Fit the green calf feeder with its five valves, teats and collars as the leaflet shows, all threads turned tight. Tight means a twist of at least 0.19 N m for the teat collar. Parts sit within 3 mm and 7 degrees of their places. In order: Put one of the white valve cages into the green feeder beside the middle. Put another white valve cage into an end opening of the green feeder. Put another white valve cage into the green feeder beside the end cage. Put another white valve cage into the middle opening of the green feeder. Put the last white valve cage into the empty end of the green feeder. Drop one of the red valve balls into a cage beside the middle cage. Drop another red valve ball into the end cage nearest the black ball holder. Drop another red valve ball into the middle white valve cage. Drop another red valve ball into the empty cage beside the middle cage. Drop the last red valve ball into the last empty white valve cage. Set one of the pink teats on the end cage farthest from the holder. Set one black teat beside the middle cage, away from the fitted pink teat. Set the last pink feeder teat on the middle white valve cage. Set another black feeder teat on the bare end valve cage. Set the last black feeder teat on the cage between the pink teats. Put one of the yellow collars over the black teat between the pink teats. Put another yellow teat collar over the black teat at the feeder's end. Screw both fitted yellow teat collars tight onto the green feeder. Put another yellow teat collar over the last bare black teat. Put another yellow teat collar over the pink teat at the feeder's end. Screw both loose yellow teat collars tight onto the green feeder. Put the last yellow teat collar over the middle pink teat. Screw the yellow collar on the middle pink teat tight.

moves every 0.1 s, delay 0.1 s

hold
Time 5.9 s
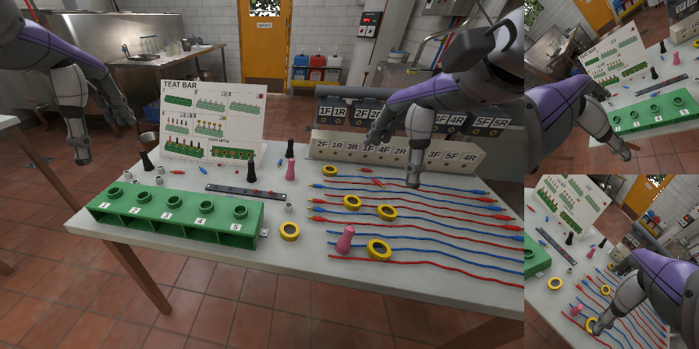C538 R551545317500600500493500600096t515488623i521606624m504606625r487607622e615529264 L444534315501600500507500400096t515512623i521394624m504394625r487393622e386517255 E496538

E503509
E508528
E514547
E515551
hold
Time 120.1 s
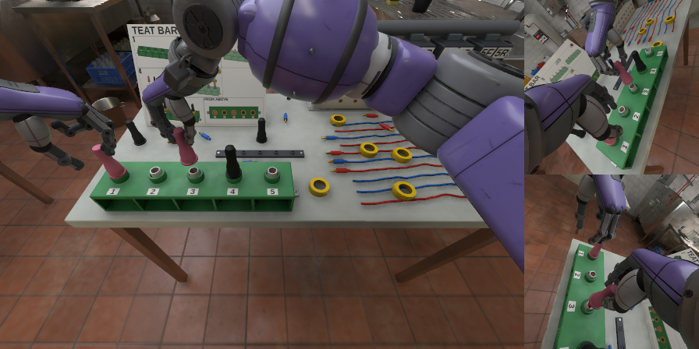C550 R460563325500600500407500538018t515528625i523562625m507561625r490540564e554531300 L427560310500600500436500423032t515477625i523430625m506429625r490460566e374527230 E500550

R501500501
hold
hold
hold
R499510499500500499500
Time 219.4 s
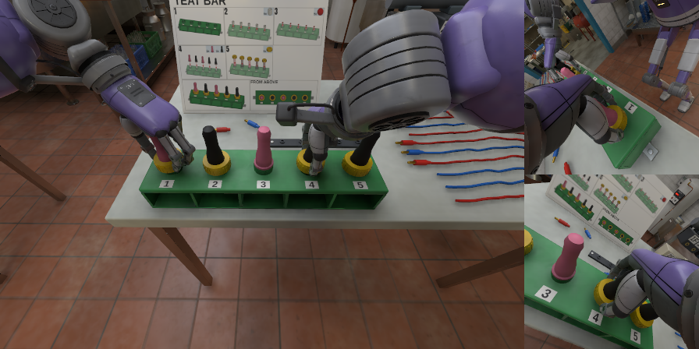C550 R523568315500600499514501599044t515517624i524577625m506576625r490543556e593501280 L455568315500600500411500546043t515483624i524426625m506424625r490457556e393519271 E500550

R500500500500558499500e448491522 L503501502500559500500
R500500500500559499500 L503500501500561500500e538495528
R500500500501548499500e466499512 L503500501500549499500e529490518
R500500500500527499500 L503500500500528500500t496477495i498508499m501510497
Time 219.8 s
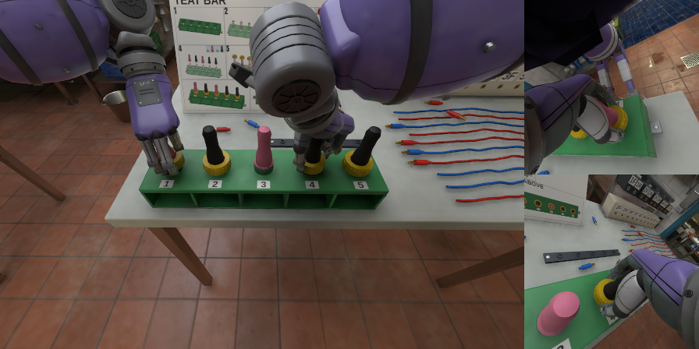C550 R523568315500600500582501557044t514517624i524576625m506576625r490543556e573498289 L455568315500600500473500596043t517483624i524426625m506425625r490457556e408517284 E500550

R500500500500509500500
hold
hold
Rt502513498i499492499m500494499 L503500500500501499500t497487498i499505499m500506498
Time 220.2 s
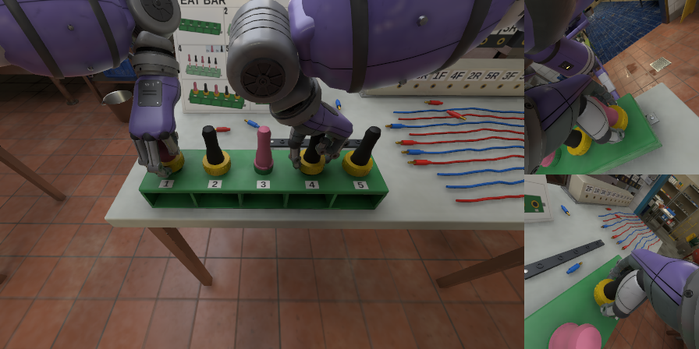C550 R523568315500600500594500535044t514517624i524576625m506576625r490543556e568498291 L455568315499600500497500600043t517483624i524426625m507424625r490457556e412515286 E500550

Rt500501500i500499500m500499500 Lt500499500i500501500m500501500
Rt500499500i500501500m500501500 Lt500501500i500499500m500499500
Rt500499500i500502500m500501500 Lt499501500i500499500m500499500
Rt500499500i500502500m500502500 Lt498501500i500498500m500498500
R501500500500496500500t500498500i500502500m500503500 L501501500501497499500t499502500i500498500m500497500
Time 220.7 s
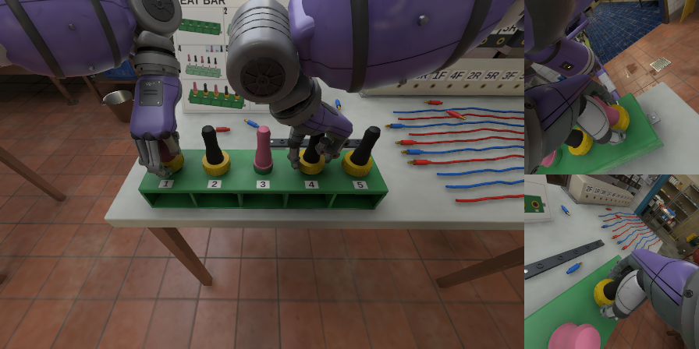C550 R523568315500600500593500536048t513515624i524578626m506578626r490543556e568498291 L455568315500600500497500600048t518486624i525424625m507423625r490457556e412515287 E500550

R501500500500477500500t501495500i500504500m500505500r500499503 L500501499501477500500t498504500i499493500m500495500r500501503
R500500501500456500500t501496500m500503500r500499505 L500500499500456500500i499494500m499496500r500501505e474501484
R500500501500445500500t501498500r500499505 L499500499500445500500t498501500i499497500r500501505
R500500500500443500500t501500500r500499505e547500478 L500500500501442500500r500501505e462499469
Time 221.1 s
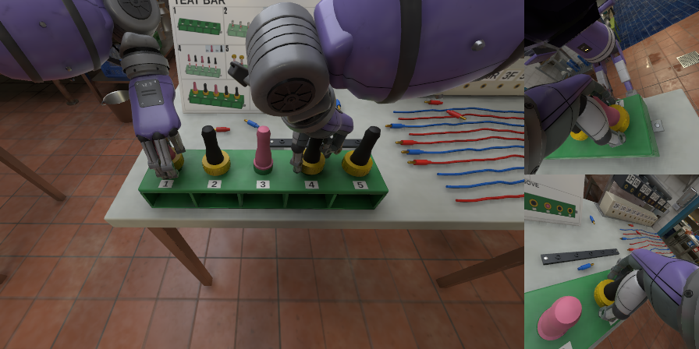C550 R523568316500600500572500570056t514511624i524582626m506582626r490542560e574498289 L456568315500600500458500591057t516490624i524418625m507418625r490458560e407516284 E500550

R500500500500442500500r500499505 L500500500501441499500r500501505
R500499499500441500500r500499504e556522471 L500499500501441499500r500501504e462499461
R500500499500442501500 L499500500500442499500
R501500500500444501500 L500500500500443499500e471497458
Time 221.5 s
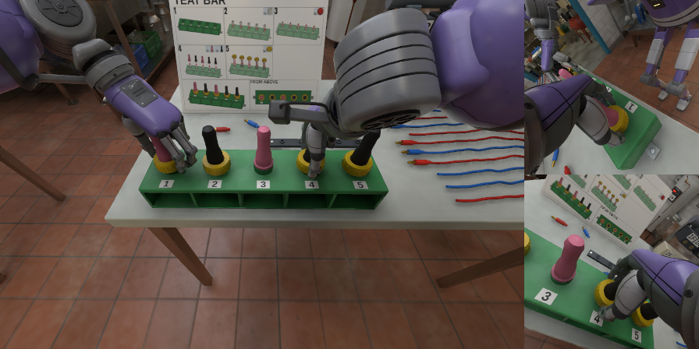C550 R523568315501600499497501600056t515511624i524582626m506582626r490541566e594502280 L456568315499600500405499531056t515489624i524418625m506418625r490460565e393516270 E500550

R501500501500448501500 L500500500501447499500
R501500500500451501500 L500499500501451500500
R500500501500455501500e511509490 L500500501501456500500
R500500501500456501500 L500500501500456499500
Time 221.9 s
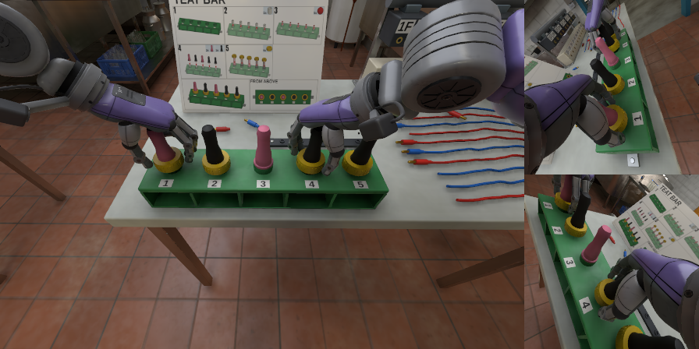C550 R523568315501600500431501572056t515511624i524583626m506582626r490541566e607509269 L455568315499600500409499459056t515489624i524418625m506418625r490460566e383515255 E500550

R500500501500458501500 L500500500500457499500e495504491
R500500500500456500500 L500500500500456500500e497513500
R500500500500453500500 L499500501501453500500
R500500500500449500500 L499499502501449500500
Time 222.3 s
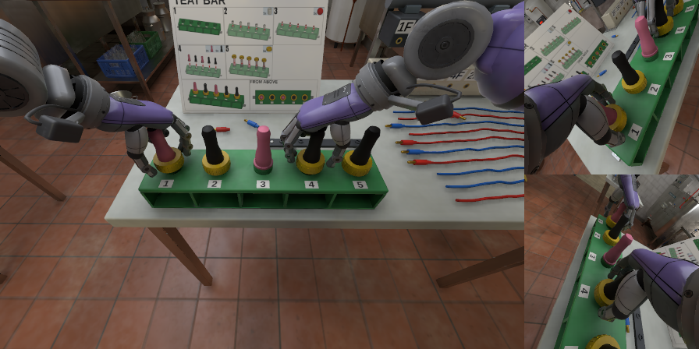C550 R523568315501600500402501519056t515511624i524583626m506582626r490541566e608514271 L455569315500600499449499414056t515489624i524418625m506418625r490460566e381517252 E500550

R500501500500446500500 L500499502501446500500
R500501500500443500500 L500499501501443500500
R500501500500441500500e459506533 L500500501501440500500e537484548
R500500500500442500500 L500500501500441500500
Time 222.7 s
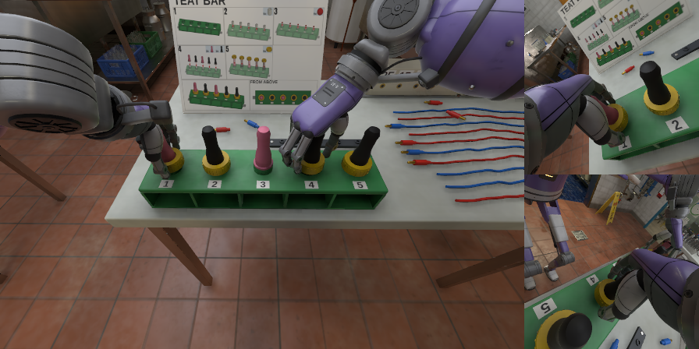C550 R523568315500600500416500445056t515511624i524583626m506582626r490541566e597520282 L455568315501600500524500403056t515489624i524418625m506418625r490460566e388515263 E500550

R500500499500442499500e455499527 L500500500500442501500e545482542
R500500499501441499500 L500500499499441501500e549473534
R500500500501441499500e457486517 L499499499499442501500e547467524
R500500501501450499500e464477511 L499499499500450501500e540473516
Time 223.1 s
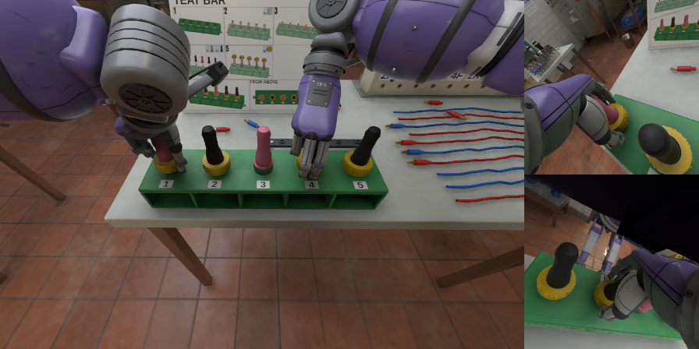C550 R523568315499600500483499401056t515511624i524583626m506582626r490541566e580521292 L455569315501600500587499451056t515489624i524418625m506418625r490460566e405507280 E500550

R500499501501472499500 L500499500500471501500
R501500500501490499500
R501500500
L500500500
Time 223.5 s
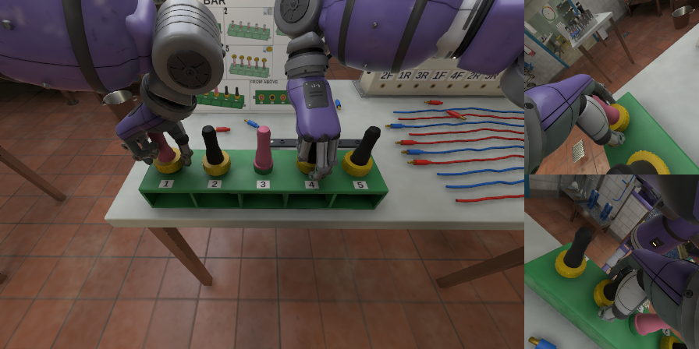C550 R523568315500600500519500402056t515511624i524583626m506582626r490541566e571515295 L455568315500600500599500485056t515489624i524418625m506418625r490460566e415500284 E500550

hold
hold
hold
L500500501
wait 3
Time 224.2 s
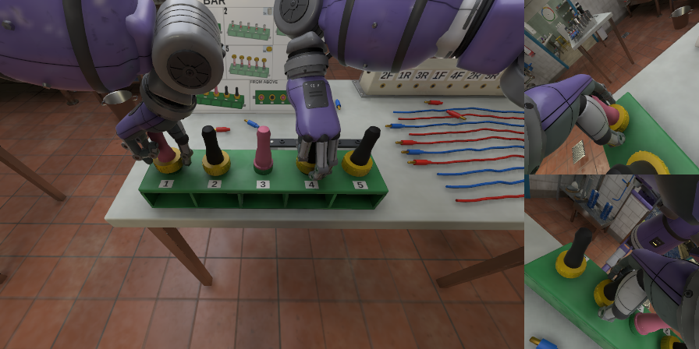C550 R523568315500600500518500402056t515511624i524583626m506582626r490541566e571515295 L455568316500600500599500485056t515489624i524418625m506418625r490460566e415500284 E500550

Rt500505500i500496500m500495500e498496501 Lt500495500i500504500m500504500
Ri500495500 Li500505500m500505500
Rt500505500i500495500m500495500e497493500 Lt500495500i500505500m500505500
R500500500500499500500t500499500i500495500m500494500e498493499 Lt500496500i500505500m500505500
Rt500499500i500495500e498492499 Lt500501500i500501500m500505500
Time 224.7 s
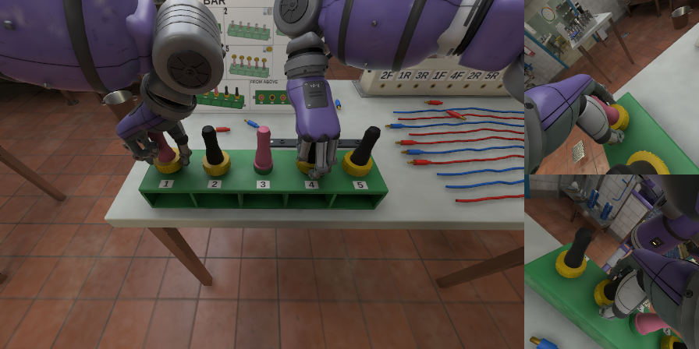C550 R523568315500600500518500402049t515514624i524578626m506577626r490541566e571514295 L455568316500600500599500485048t515485624i524422625m506422625r490460566e415500284 E500550

R500500500500504500500t500501500i500499500m500499500 L500500500500503500500t500496500i500502500m500501500
R500501500500523500500t500510499i499496499m500495498r500500499 L501501500500522500500t501486498i499506499m500505499r500500498
R500501501500544500500t501519497i499492498m500492497r500500497 L501500500500544500500t502477496i499510498m500508497r500500497
R500501500500555500500t502524496i498488498m500488496e538503485 L500500500500555500500t501477495i499512498m500510497r500500497e464501474
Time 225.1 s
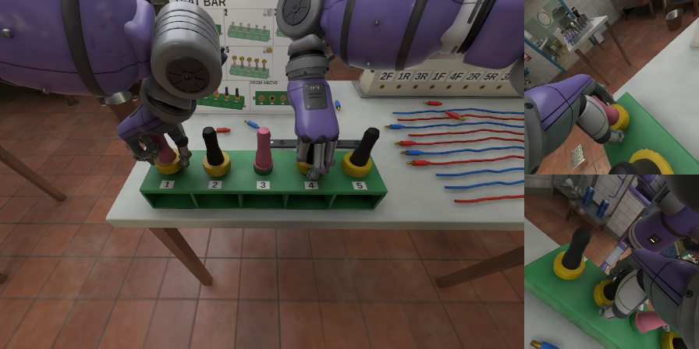C550 R523569315500600500507500400047t515514624i524576626m506576626r490541566e572513294 L455569316500600500596500473046t515484624i524423626m506424625r490460565e414500283 E500550

R500500500500559501500t503522496m500488496r500500497 L501500500500558500500t501477495i499514498m500512497r500500497e455513469
R500500501500559501500t503523496i498487498m500486497r500500497 L501500500499559500500r500500497e449528464
R500500501500558501500i499488498 L501501501499558500500r500500497
R500500501500559500500r500500497e542493467 L501501500500559500500t503477495r500500497
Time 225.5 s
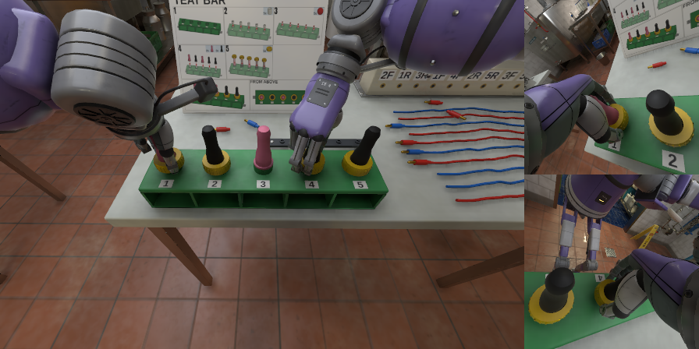C550 R523568315501600500434501425044t515516624i524575625m506575625r490541562e588512287 L455568316500600500548500413044t514483624i524424626m506424625r490460561e397505271 E500550

R501500501500559501500 L501501500500558500500
R501500501500555501500m499487496r500501497e527481468 L501501500499554499500r500499498
R501501501501551501500 L501501499499551500500
R501500501501546500500 L501501499500547500500
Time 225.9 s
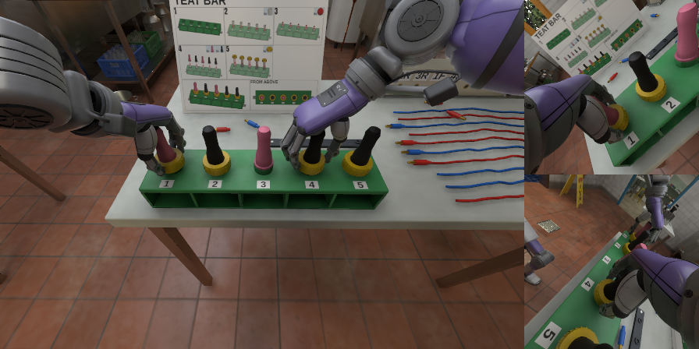C550 R523569315501600500400501496044t515516624i525575625m506575626r490541558e603508274 L455569316500600500471500404044t514483624i524424626m506424625r490459558e383514255 E500550

R501500500500540500500t501523495r500501499 L501501499500541500500r500499499
R501501500500536500500e500481490 L501501500499537500500
R501501500500536500500e501495496 L502501499499537500500
R501501500500538500500e502509503 L502501499499538500500t503476495r500499499
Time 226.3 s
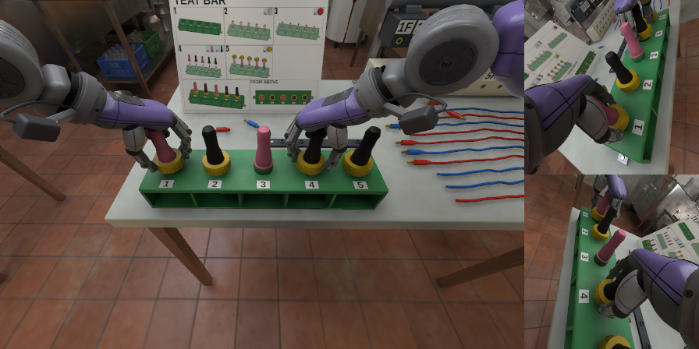C550 R523569315501600500415501553044t516516624i524575625m506575626r490542557e604498267 L455569316500600500422500437044t514483624i524424626m506424625r490458557e381517252 E500550

R501500500500539500500e499514509 L501501499499539500500
R501500500500542500500e493518517 L501501499500542501500
R501500501500549500500e484516526 L501501498500549501500
R501500501500556500500 L501501498499556501500
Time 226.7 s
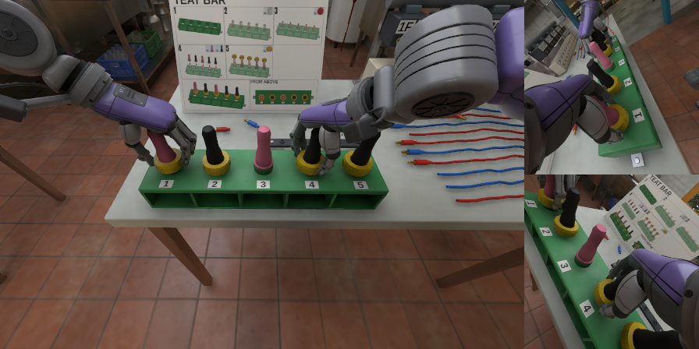C550 R523569315501600499455501589044t515516624i524575625m506575626r490542557e604503270 L455569316500600500401500487044t515484624i523425626m506425625r490457556e385518259 E500550

R501500500501559500500 L501501499499559500500
R501500500501558500500e449488532 L501501499499559500500
R501500500500558500500e446487527 L500501499500559501500
R501500500500559500500e448489522 L500501499500560501500
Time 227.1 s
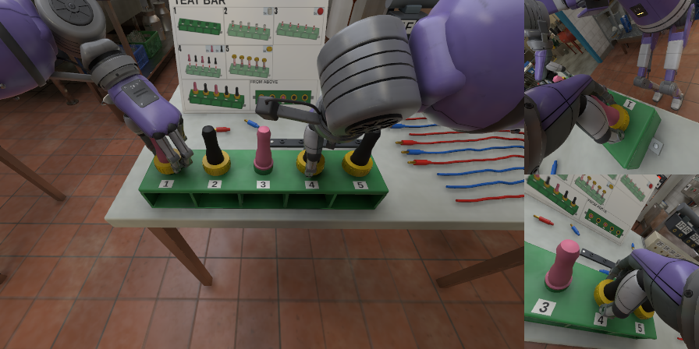C550 R523569316500600500532500595044t515516624i524574625m506575626r490542557e588502284 L456569316501600500421501561044t515484624i524425626m506426625r490457556e396520275 E500550

R501500499500559499500e453493517 L500501499500559501500e538495526
R500500499500550499500e461490510 L500501499500550502500e531487520
R500500499500528500500 L500500499500529502500
R500500499500510500500
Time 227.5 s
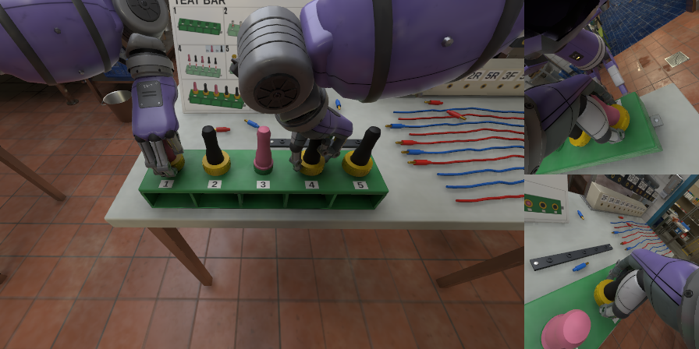C550 R523569315500600500590500544044t515516624i524574625m506575626r490542557e570498290 L456569315501600500488500599044t517484625i524425626m506426625r490457556e410517285 E500550

hold
R500500500 Lt499475495i499511498m500509498
R500500500500500500500t501514498i499493499m500493498 Lt499485498i499507499m500505499
Rt500502500i500499500m500499500 Lt500497500i500501500m500501500e500495500
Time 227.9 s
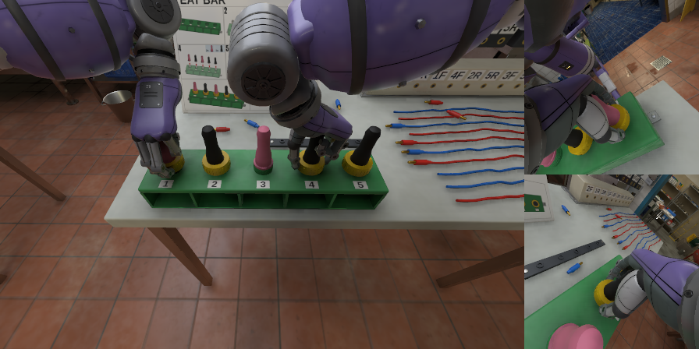C550 R523569315500600500593500536044t515516624i524574625m506575626r490542557e568498291 L455569315501600500497500600044t517484625i524425626m506426625r490457556e412516286 E500550

Rt500499500i500501500m500501500 Lt500501500i500499500m500499500
Rt500499500i500501500m500501500 Lt500501500i500498500m500498500e502492499
Rt500499500i500502500m500502500 Lt500501500i500498500m500498500
Rt500498500i500502500m500502500 Lt500501500i500497500m500497500
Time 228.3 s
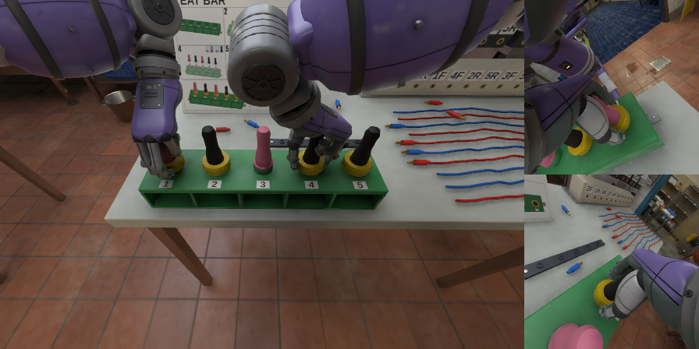C550 R523569316500600500593500536048t515513624i525576626m506576626r490542557e568498291 L456569315500600500497500600048t517487625i524424626m506424625r490457556e412514286 E500550

R500500500500492500500t500495500i500507500m500506500r500499503 L500500500500492500500t500504500i500494500m500494500r500501503
R500500500500471500500t500497500i499506500r500499505e517493492 L500501500500471500500t499503500r500501505e484501491
R500500500500452500500t500499500i499503500r500499505 L500501500500451500500t499501500i500497500r500501505
R500499500500443500500t500501500r500499505 L500500500501442500500r500501505
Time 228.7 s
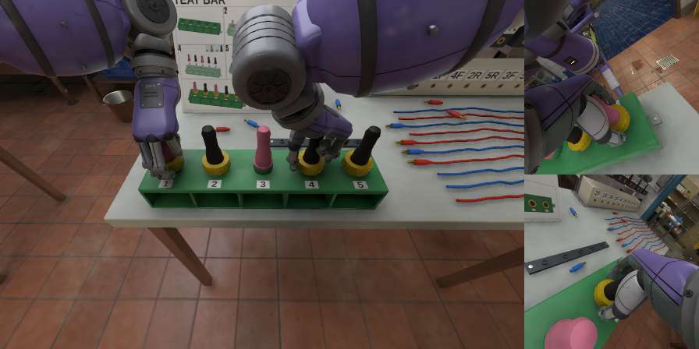C550 R523569315500600500586500550057t515510624i524582626m506582626r490541559e570497290 L456569315500600500481500598057t516490625i524418626m506419625r490458559e410514285 E500550

R500500500500441500500r500499504e553514480 L500500500500441500500t499499500r500501505
R500499500500441500500t500501500r500499503 L500499500500442500500r500501504
R500500500500441500500r500500502 L500499500500441500500e464499460
R500500499500441501500 L500500500501440500500
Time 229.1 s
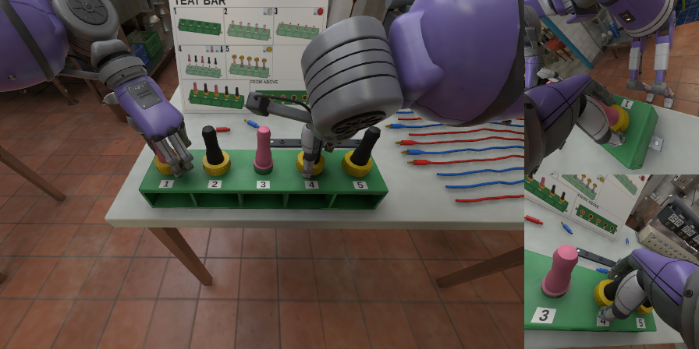C550 R523569316501600500523500597057t515511624i524582626m506583626r490540565e589500282 L456569315499600500416499554057t515489625i524417626m506418625r490459565e396516273 E500550

R500500499500444501500 L500500500501443499500
R501500500500450501500 L500500500501450499500e479497465
R501500501500454500500 L500499501501454499500
R501500501499457501500e508506492 L500499500501457499500
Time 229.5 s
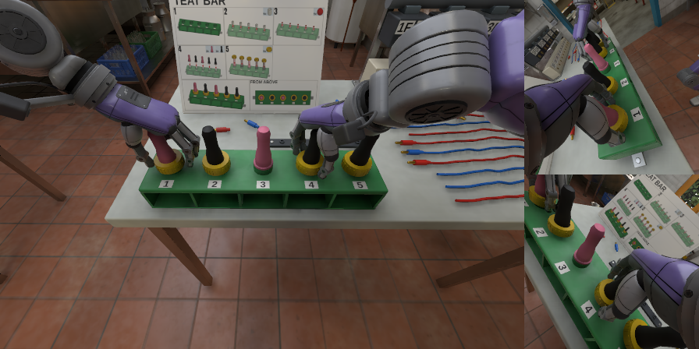C550 R523569315501600500447501585057t515511624i524582626m506583626r490540566e606508270 L455569316499600500402499478057t515489625i524417626m506418625r490460566e384515258 E500550

R500500501500458501500e504514500 L500500500500457499500e492502484
R500500501500459501500e501524507 L500500500500458500500e495509493
R500501501500456500500 L500501501500456501500e498515503
R500500500500453500500 L500500501501454500500
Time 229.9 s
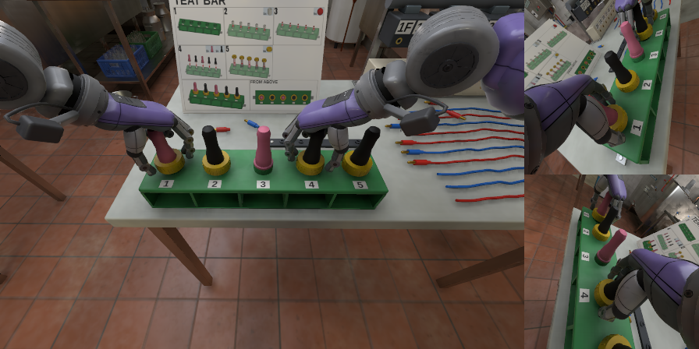C550 R523569315500600500408500540057t515511624i524582626m506583626r490540566e609514269 L456569315500600499432499427057t515489625i524417626m506418625r490460566e381515251 E500550

R500500500500450500500 L500499501501450499500
R500501499500447500500 L500499501501446500500
R499501500500443500500e465509532 L500499502501443500500e531486544
R499501500500441500500 L500500502501441500500
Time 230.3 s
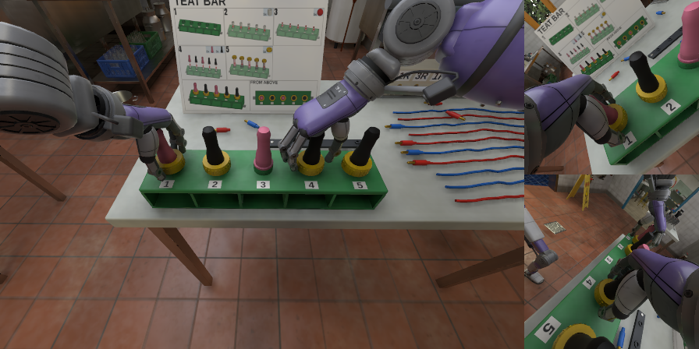C550 R523569316500600500404500472057t515511624i524582626m506583626r490540566e601521279 L455570315500600499495499400057t515489625i524417626m506418625r490460566e385516259 E500550

R500500500500440500500e455501531 L499500501500440500500e543485547
R500500500501441499500 L500500500499441500500e547480541
R501500500501442499500 L500500500499442501500e550472533
R500500500501441499500e458486517 L499499499499441502500e548469525
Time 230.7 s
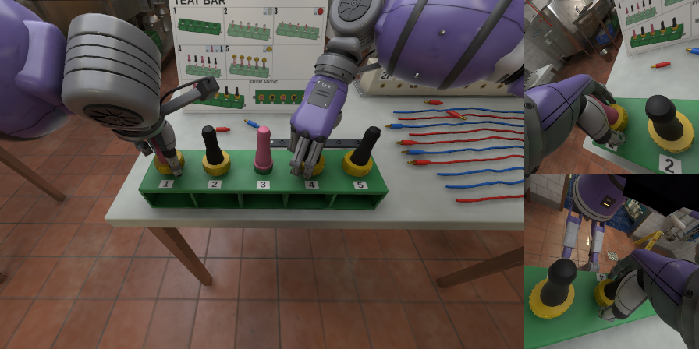C550 R523569315499600500456499410057t515511624i524582626m506583626r490540566e584522290 L455569316502600500570499428057t515489625i524417626m506418625r490460566e401510277 E500550

R500500500500451499500e466478510 L499499499500451501500e536479516
R500499500501473498500 L500499500500473501500
R501500500
L500500500500499500500
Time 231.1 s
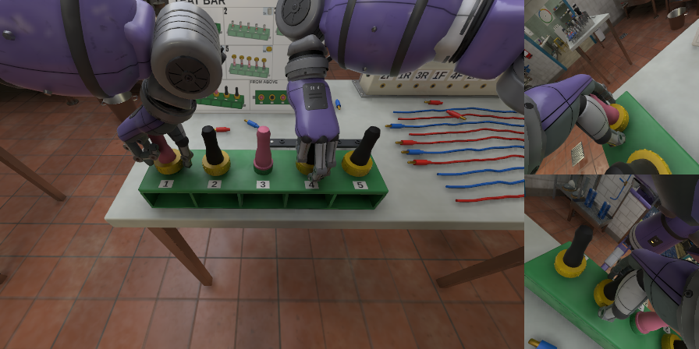C550 R523569315499600499518500402057t515511624i524582626m506583626r490540566e571516295 L455569315500600500599500484057t515489625i524417626m506418625r490460566e415502284 E500550

hold
hold
Rt500505500i500496500m501494500e500494499 Lt500496500i500505500m500505500
hold
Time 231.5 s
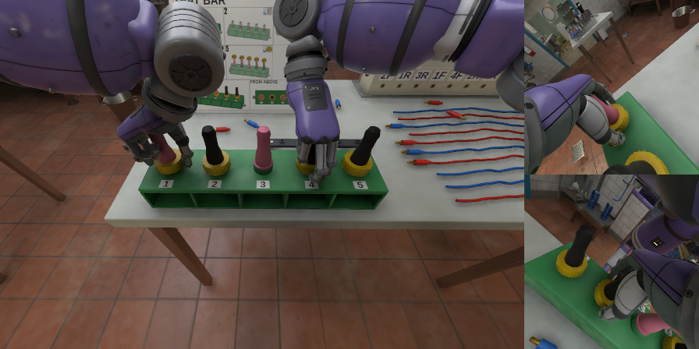C550 R523569315500600500519500402057t515511624i524582626m506583626r490540566e571516295 L455569315500600500599500485057t515489625i524417626m506418625r490460566e415502284 E500550

Rt500505500i500495500m500494499e498494500 Lt500496500i500505500m500505500
Rt500499500i500495500m500494499 Lt500496500i500505500m500505500
Rt500499500i500494500m500499500e498494499 Lt500496500i500506500m500501500
R500500500500504500500t500504499i500498499m500498499 L501500500500504500500t500496499i500503499m500502499
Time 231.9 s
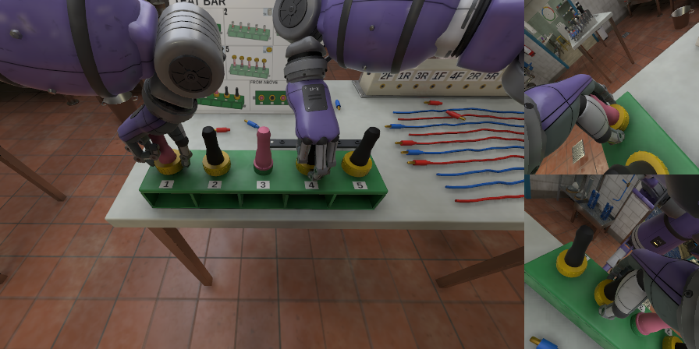C550 R523569315500600500519500402048t515514624i524577626m506577626r490540566e570514295 L455570316500600500599500485048t515485625i524423626m506423626r490460566e415502284 E500550

R500500501500523500500t501514498i499494498m500494498r500500498 L501500500500523500500t501487498i499506499m500506498r500500498
R500500501500544500500t501522496i499490498m500489497r500500497 L500500500500544500500t501479496i499510498m500511497r500500497
R500500500500555501500t502522496i498488498m499488497r500500497 L500500500500555500500t501478495i499512498m500512497r500500497e465501475
R500500500500558501500t502522496i498487498m499486497r500500497 L501500500499557500500t501477495i499513498m500513497r500500497
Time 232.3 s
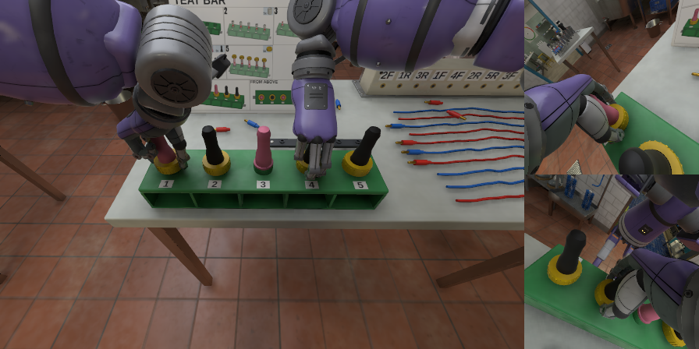C550 R523569315501600500488500401045t514516624i524576625m507577625r490540564e575514293 L455569315500600500590500456045t516483624i524424625m506423625r490459564e410502281 E500550

R500500501500559500500r500500497e545497475 L501500500499558500500r500500497e454520464
R500500501500559500500r500500497 L501500500500558500500r500500497
R500500501500558501500r500500497e541490467 L500501500500558500500r500500497
R501500501501558501500 L501501500499558500500
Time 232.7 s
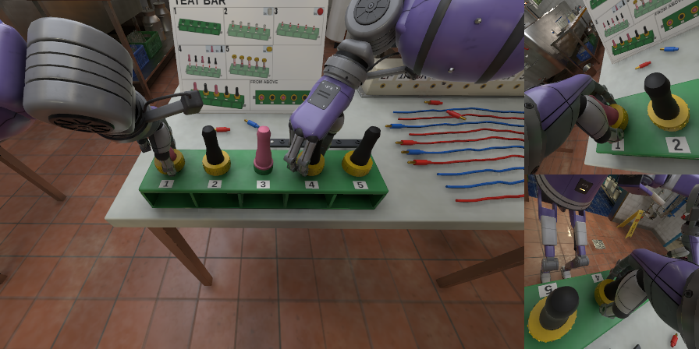C550 R523569315501600500420501440044t515516624i524575625m506576625r490540560e593513284 L455569316500600500530500404044t515483624i524424626m506424625r490459560e392508267 E500550

R501500501501555501500r500501497 L501500500499555499500r500499498
R501500501500550501500e518479474 L501501499499550499500e486510475
R501500501500545500500 L501501499500545500500
R501500501500540500500r500501499 L501500500500540500500r500499499
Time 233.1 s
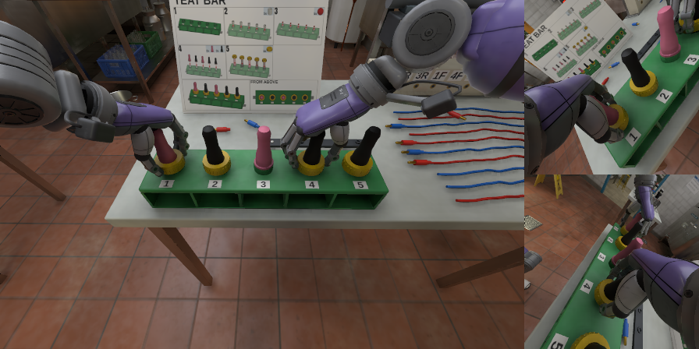C550 R523569315500600500401500513044t515517624i524575625m506576626r490541557e605507272 L455569316500600499455499411044t515483624i524425626m506424625r490459557e382515253 E500550

R501500501501537500500e500483490 L501500500500537500500e499509504
R501500500500536500500e502496496 L501500500500537500500e503513508
R501500500500537500500e502508502 L501501499499538500500e505516515
R501500500500540500500e499515509 L501501499499540500500
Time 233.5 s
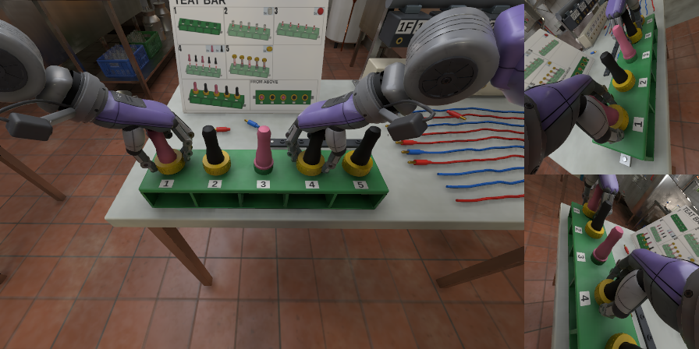C550 R523569315501600499421501562044t515517624i524575625m506576626r490542556e605500268 L455569316500600501416500447044t515483624i524425626m506424625r490458556e382518253 E500550

R501500501501544500500e493518517 L501500499500543500500
R501500501500550500500 L501500499500550501500
R501499500500555500500 L501501499500555501500
R501499500500559500500 L501501499499560500500
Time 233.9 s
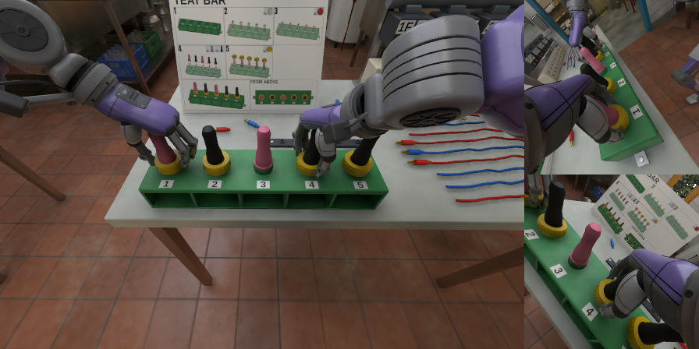C550 R523570316500600499471501596044t516516624i524575625m506576626r490542556e602505274 L455569316500600500400500504044t515484624i524425626m506425625r490458556e386522262 E500550

R501500500500559500500e448487532 L501500499499559500500e536500540
R502500500500560500500e446487528 L501500499500559501500e537494538
R502499499500558499500e450489521 L500500499501558501500
R501499499500560499500t511523496m500489496r500501500 L500500500500559501500e537490527
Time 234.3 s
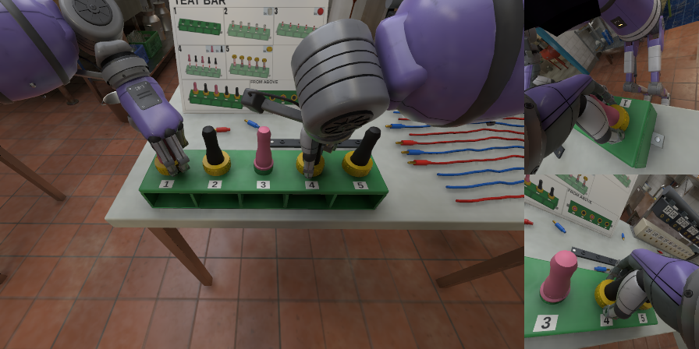C550 R523570316499600499551501586043t508517624i524574625m506575626r490542556e583500286 L456570315501600500435501576044t516484624i524426626m506425625r490458556e400522278 E500550

R500499499500550499500t516522496m500488496e464497512 L500500500500549501500e530483520
R498499501500530500500t520522497i498488498m500491497 L500499500500529502500
Rt524520496i498487497 L500499500t497475495m500510497r499499499
Rt526520497i497487497m499491497
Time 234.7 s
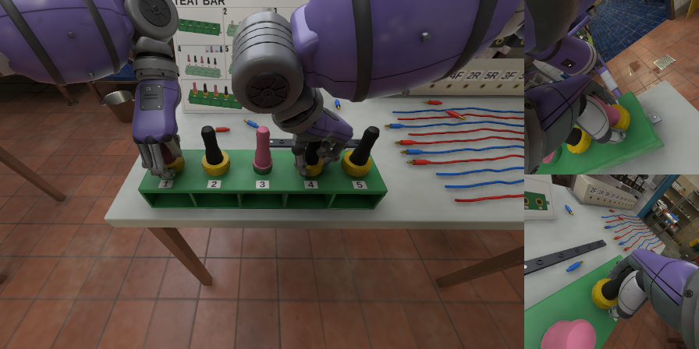C550 R524570315501600500593499538037t500521622i525574625m507573625r490543556e568499291 L455570315501600499496501600044t518485625i524426626m506426625r490458556e411518287 E500550

hold
Rt513512499i497492498m500495498 Lt498485498i499506499m500506499
Rt503502500i500498500m500499500 L500500500501501500500t500497500i500501500m500501500e500493499
Rt500499500i500501500m500501500 Lt501501500i500499500m500499500e500490499
